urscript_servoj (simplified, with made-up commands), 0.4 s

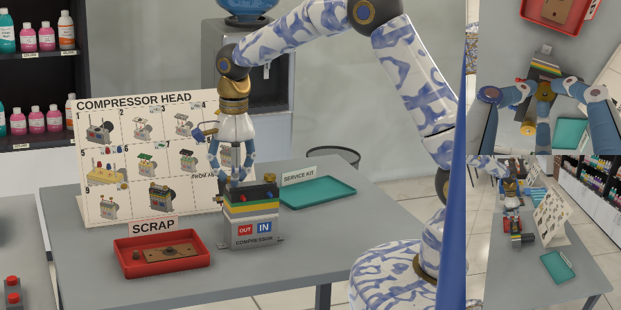R joints -19 30 4 91 -3 58 49, 523 182 164, 1 -1 -100, 90 -43 1, 20, tips 0 -17 146, 17 9 145, -16 9 146. Torso joints 539. Base. Camera -753 1001 797, 79 -50 -36, -54 -84 1
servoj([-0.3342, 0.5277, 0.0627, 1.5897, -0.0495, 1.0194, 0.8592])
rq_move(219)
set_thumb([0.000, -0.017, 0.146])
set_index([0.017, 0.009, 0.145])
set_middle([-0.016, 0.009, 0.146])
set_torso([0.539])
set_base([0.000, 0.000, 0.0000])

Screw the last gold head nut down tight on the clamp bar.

servoj([-0.3241, 0.5468, 0.0610, 1.5588, -0.0515, 1.0306, 0.8421])
rq_move(217)
set_thumb([0.000, -0.018, 0.146])
set_index([0.019, 0.009, 0.146])
set_middle([-0.017, 0.009, 0.146])
set_base([0.000, 0.000, 0.0002])
